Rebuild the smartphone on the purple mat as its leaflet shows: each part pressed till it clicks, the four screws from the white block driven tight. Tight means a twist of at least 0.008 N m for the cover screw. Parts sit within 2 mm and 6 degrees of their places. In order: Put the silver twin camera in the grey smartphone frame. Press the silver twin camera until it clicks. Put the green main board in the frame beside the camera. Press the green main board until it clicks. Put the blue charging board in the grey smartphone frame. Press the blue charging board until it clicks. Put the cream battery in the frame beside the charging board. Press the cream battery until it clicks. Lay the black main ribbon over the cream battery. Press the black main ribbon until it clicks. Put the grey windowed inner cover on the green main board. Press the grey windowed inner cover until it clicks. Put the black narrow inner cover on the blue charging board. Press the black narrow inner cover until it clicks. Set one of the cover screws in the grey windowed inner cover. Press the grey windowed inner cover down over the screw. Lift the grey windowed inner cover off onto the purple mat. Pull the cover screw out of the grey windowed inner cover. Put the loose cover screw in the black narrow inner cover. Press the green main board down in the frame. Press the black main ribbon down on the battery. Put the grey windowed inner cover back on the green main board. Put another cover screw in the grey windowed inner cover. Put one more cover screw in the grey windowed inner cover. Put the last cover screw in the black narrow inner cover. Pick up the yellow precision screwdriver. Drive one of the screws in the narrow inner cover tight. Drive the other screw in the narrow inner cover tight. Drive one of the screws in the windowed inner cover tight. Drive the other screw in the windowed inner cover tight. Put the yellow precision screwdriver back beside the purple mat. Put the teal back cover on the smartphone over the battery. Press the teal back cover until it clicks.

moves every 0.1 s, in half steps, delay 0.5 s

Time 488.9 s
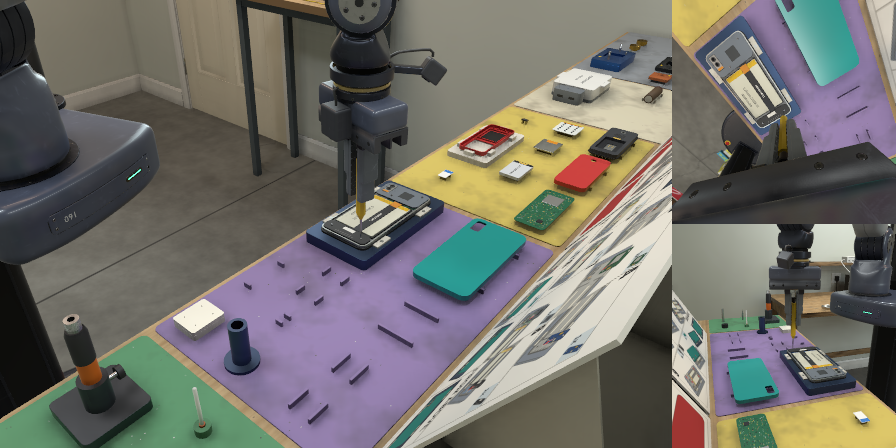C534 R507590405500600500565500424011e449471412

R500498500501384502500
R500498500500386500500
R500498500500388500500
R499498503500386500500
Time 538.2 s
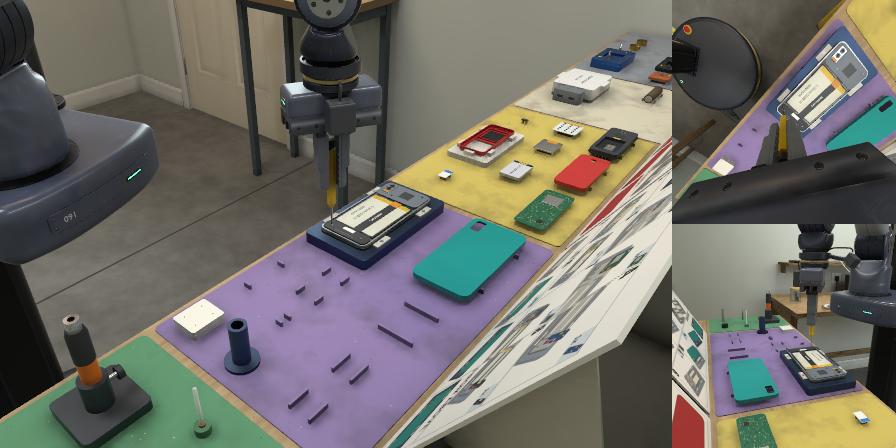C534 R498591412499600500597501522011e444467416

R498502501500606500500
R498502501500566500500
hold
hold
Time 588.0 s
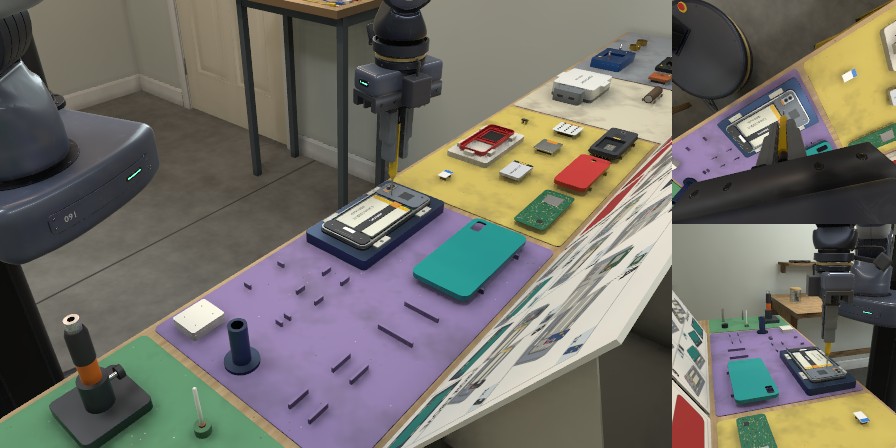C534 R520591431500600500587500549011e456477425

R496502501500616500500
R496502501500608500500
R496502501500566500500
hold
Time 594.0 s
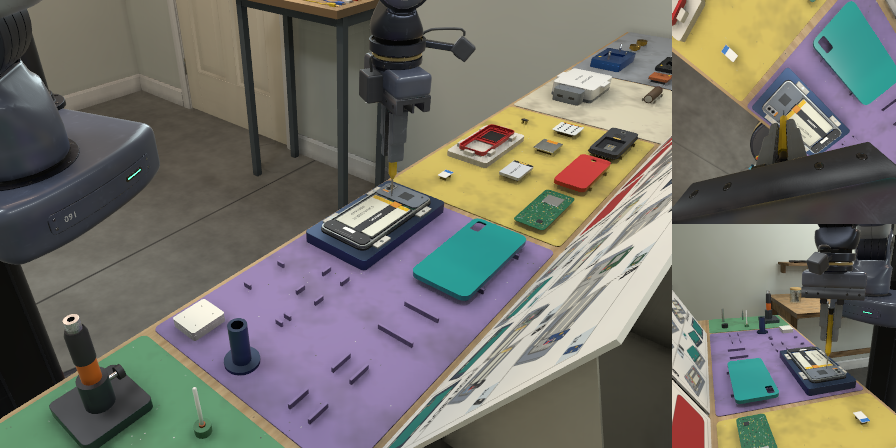C534 R519591432500600500534500406011e456476425

R497498499
R498492501500498500500
R501488508500490500500
R504488520500480500500
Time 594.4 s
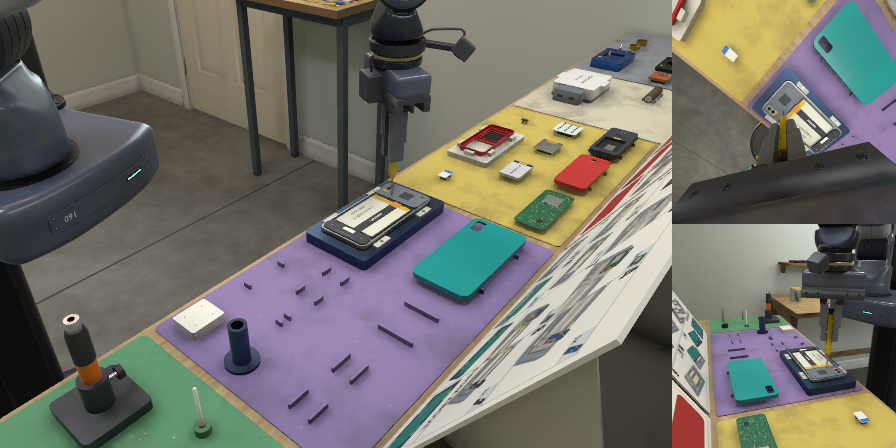C534 R519591432500600500534500406011e456476425

R508488537500460500500
R513486553500442500500
R518484559500428500500
R519486559502420499500
R518490549502416499500
R517492539500416500500
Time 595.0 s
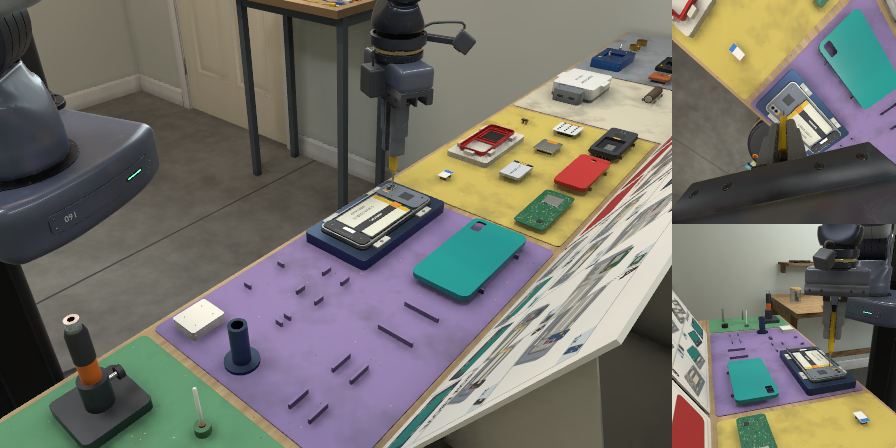C534 R520589434500600500541500409011e455476426

R514494525500418500500
R515494512500416500500
R514496497500416500500
R512500485500416500500
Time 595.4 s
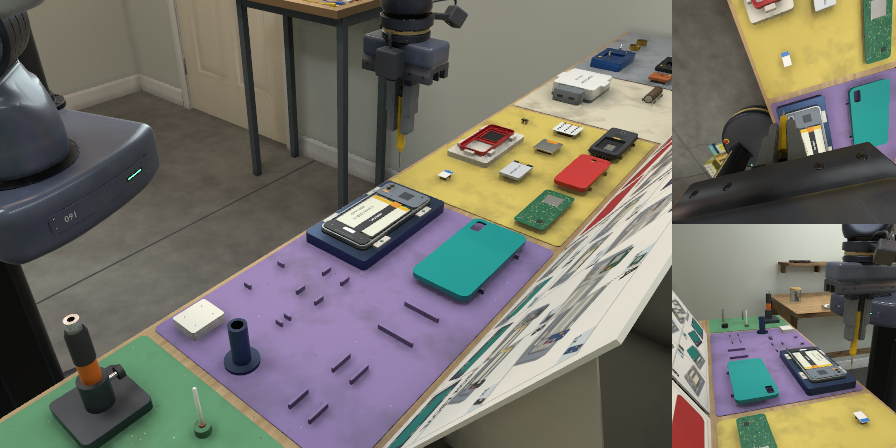C534 R523586447500600500581500442011e456478432

R509502470500418500500
R507504458500416500500
R506506448500418500500
R503508440500420500500
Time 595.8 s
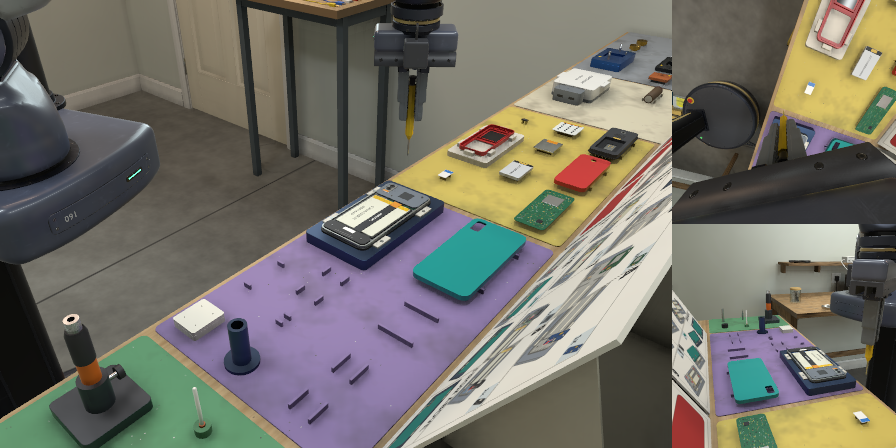C534 R527585453500600500600500502011e458480435

R501508439500428500500
R499510441498438501500
R498508454498456501500
R497506472500474500500
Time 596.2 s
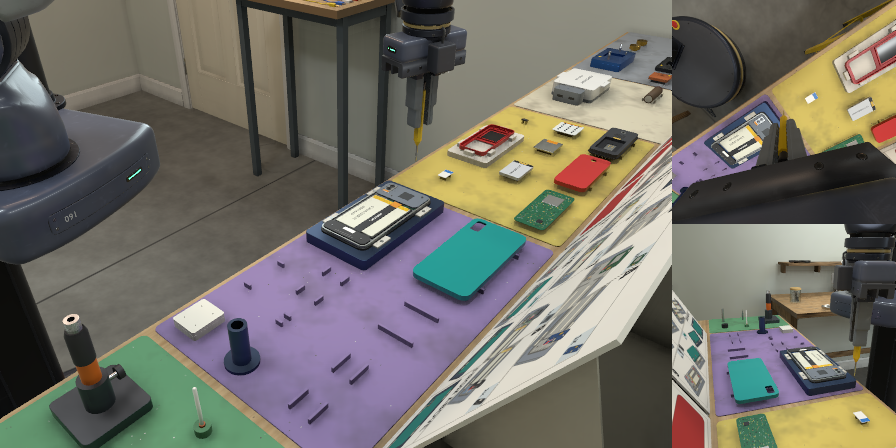C534 R530586447500600500579500561011e460481432

R497502486500488500500
hold
hold
hold
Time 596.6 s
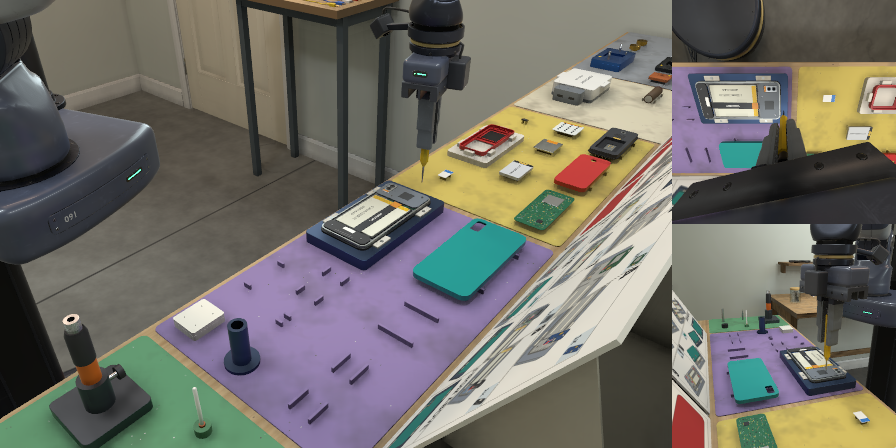C534 R531588434500600500535500594011e461482426

hold
hold
hold
hold
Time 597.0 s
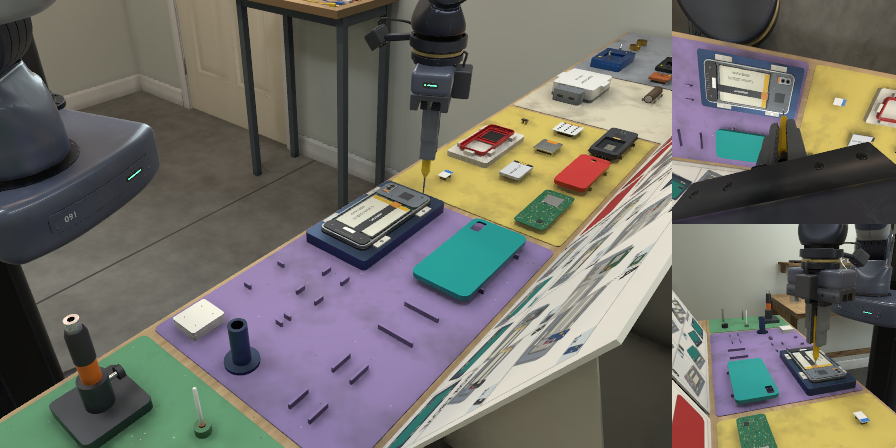C534 R531589430500600500523500597011e462482424

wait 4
R498498501500456500500
R498498501500412500500
R498498501500400500500
R498498501500398500500
R496498501500398500500
R496498501500398500500
R496498501500398500500
R496498499500396500500
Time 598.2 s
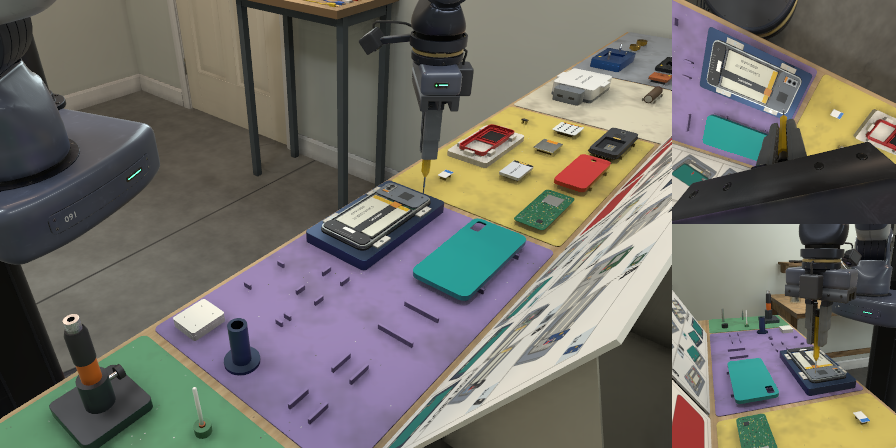C534 R531589431500600500490500600011e462482425

R496498499500398500500
R496498499500400500500
R496498499500398500500
R496498499500398500500
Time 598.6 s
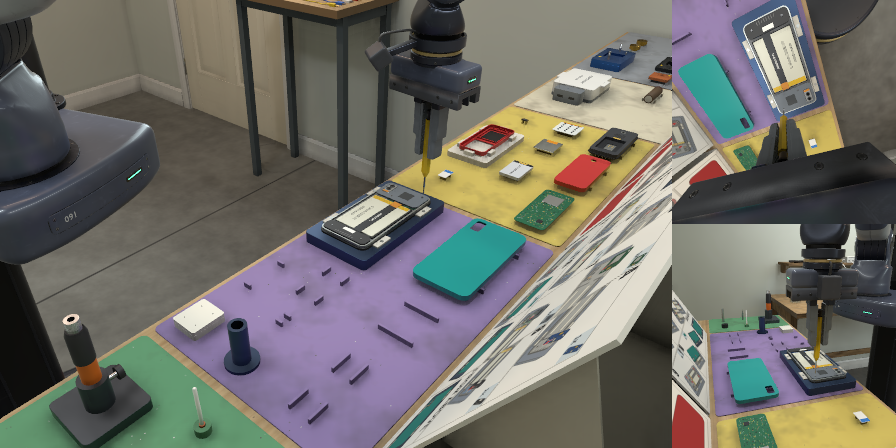C534 R531589431500600500423500564011e462482425

R496498499500396500500
R497498497500396500500
R497498497500398500500
R497498497500406500500
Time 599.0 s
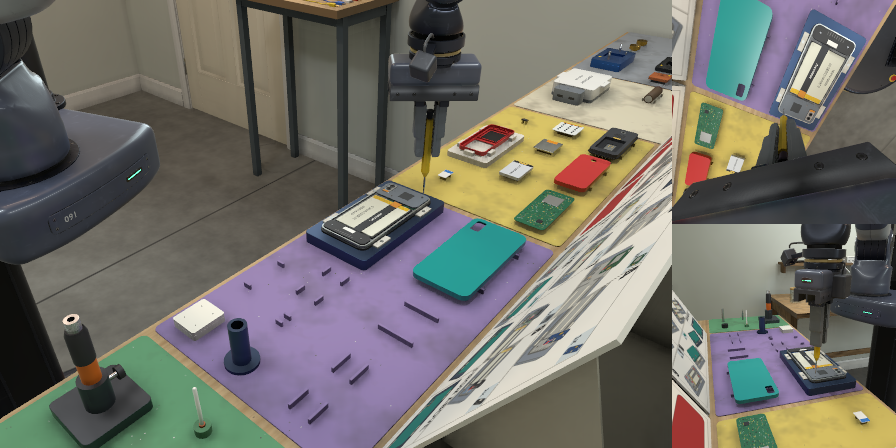C534 R531589431500600500400500490011e461482425

R497498499500440500500
hold
R497498499
hold
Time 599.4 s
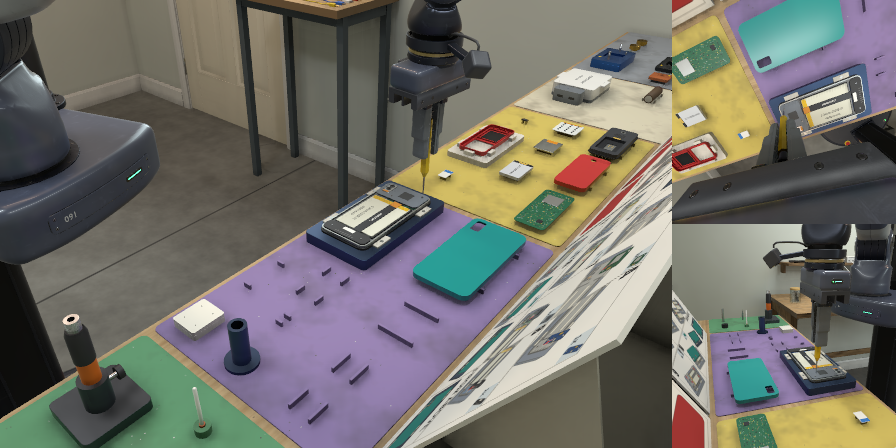C534 R530589431500600500436500423011e461482425

hold
hold
hold
hold
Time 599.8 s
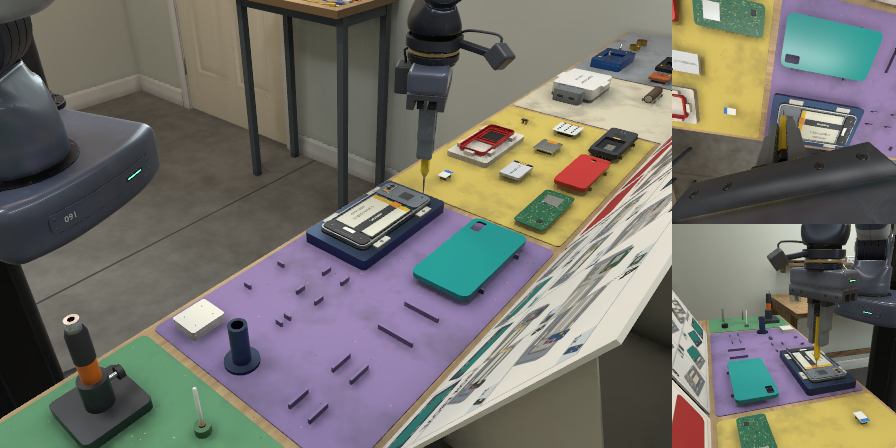C534 R530589431500600500477500403011e461482425

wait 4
R497500499
R497502499502498499500
R495502497
R495500497500500500500
R497498499
hold
hold
R497500499
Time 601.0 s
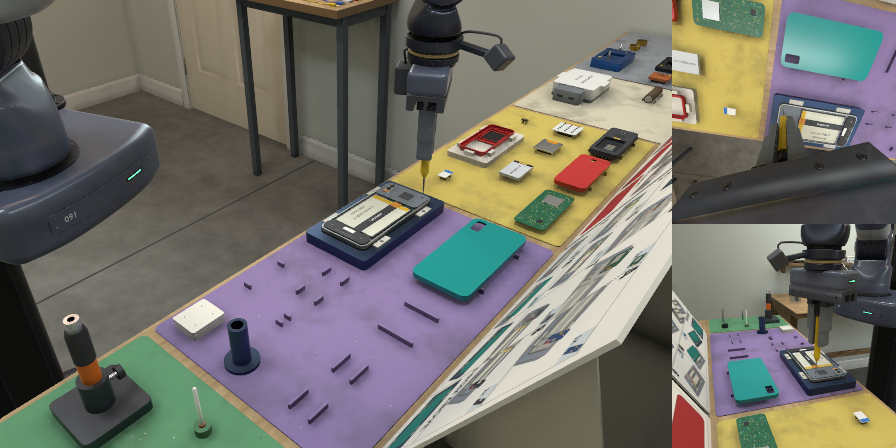C534 R530590431500600500477500403011e461482425

R497502499
R497502499
hold
hold
R498500501500548500500
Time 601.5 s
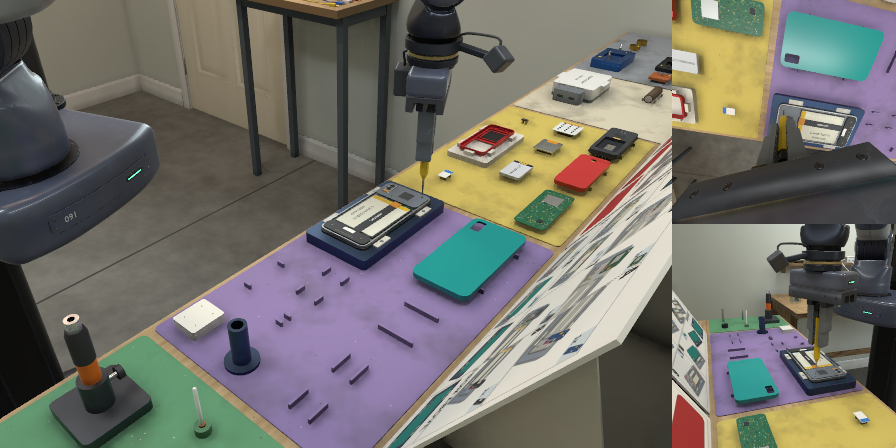C534 R530590431500600500477500403011e461482424

R498500501500598500500
R500500500500614500500
R500500500500616500500
R500500500500616500500
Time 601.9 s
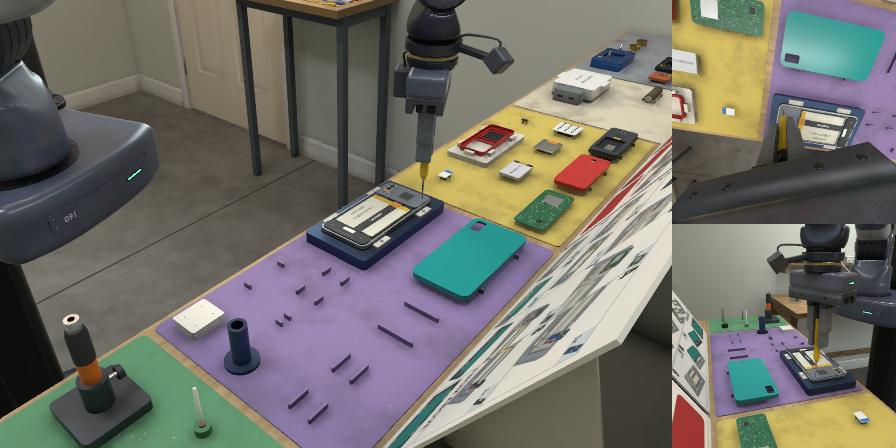C534 R530590431500600500477500403011e461482424

R500500500499614498500
R499500498499614498500
R499500498500614500500
R501500497502616499500
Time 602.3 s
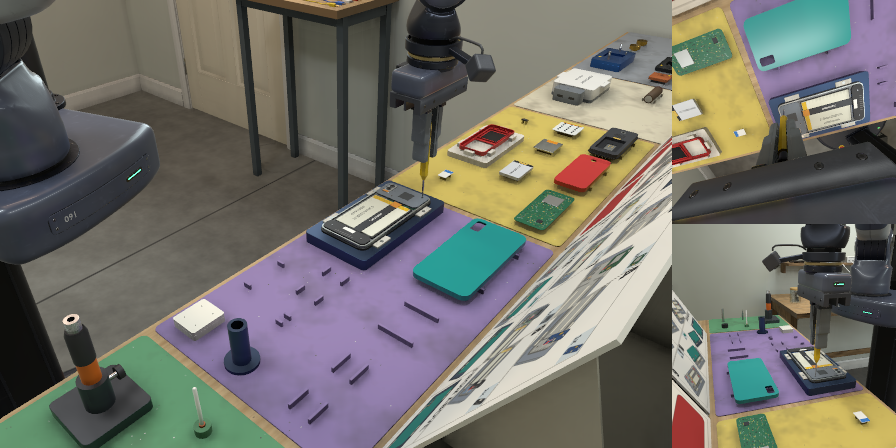C534 R530590431500600500427500431011e462482425

R499500498500616500500
R499500496500614500500
R499500496500616500500
R499500496502616499500
